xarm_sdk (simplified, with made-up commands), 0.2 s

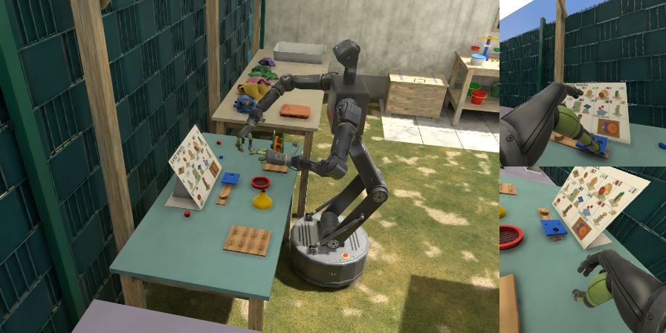R 568 -29 75, -14 30 -94, 84 55 5, 35, tips 15 22 124, 24 72 125, 6 72 125, -10 40 66, -21 39 60. L 489 226 172, 83 -37 -41, -55 -45 -70, 96, tips 15 12 123, 23 -105 124, 6 -107 125, -10 -40 66, -21 -40 59. Base. Camera 453 2159 1282, 3 -85 -52, -100 -5 2
right.set_servo_cartesian([567.8, -29.4, 74.7, 177.0, -19.1, 124.2])
right.set_gripper_position(311)
right.move_thumb(15.1, 21.7, 124.5)
right.move_index(24.0, 71.9, 125.5)
right.move_middle(6.0, 71.9, 125.2)
right.move_ring(-10.0, 40.0, 66.2)
right.move_little(-21.1, 39.0, 59.8)
left.set_servo_cartesian([488.6, 225.5, 172.5, -120.5, -35.3, -95.0])
left.set_gripper_position(850)
left.move_thumb(15.0, 12.0, 122.7)
left.move_index(23.3, -105.4, 124.4)
left.move_middle(5.8, -106.7, 125.4)
left.move_ring(-10.2, -40.3, 65.9)
left.move_little(-21.3, -39.5, 59.4)
base.move(0.0, 0.0, 0.0)

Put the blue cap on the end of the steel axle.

right.set_servo_cartesian([564.5, -33.8, 76.8, 176.6, -19.2, 124.3])
right.set_gripper_position(307)
right.move_thumb(15.0, 22.6, 124.4)
right.move_index(24.0, 72.0, 125.5)
right.move_middle(6.0, 71.3, 125.3)
right.move_ring(-10.1, 40.7, 65.4)
right.move_little(-20.8, 38.9, 59.8)
left.set_servo_cartesian([484.8, 220.4, 175.6, -120.2, -35.0, -95.1])
left.set_gripper_position(845)
left.move_thumb(15.3, 12.5, 122.9)
left.move_index(23.2, -106.4, 124.7)
left.move_middle(5.8, -107.2, 125.3)
left.move_ring(-10.3, -40.3, 65.9)
left.move_little(-21.0, -39.6, 59.5)
base.move(4.7, 5.4, -0.3)
